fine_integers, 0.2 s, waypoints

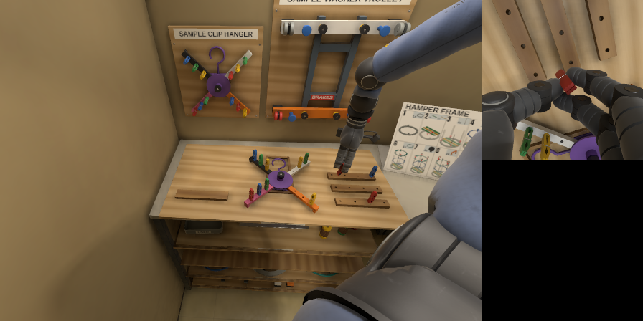R 466 -726 947, -6 4 -100, -53 84 6, 0, tips 0 -10 174, 15 13 179, -15 -1 173. Base. Head -32 41. Camera 137 -67 1545, 63 -39 -67, -53 -85 -1
46620,-72621,94684,8620,-29726,-810,0,0,-992,17434,1517,1327,17913,-1517,-101,17319,0,0,0,-5624,7200

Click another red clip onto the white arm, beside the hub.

50681,-68567,94639,10690,-28882,-1163,0,0,1671,15906,1517,-1968,16214,-1517,-1404,16540,1,1,-2,-5633,7200
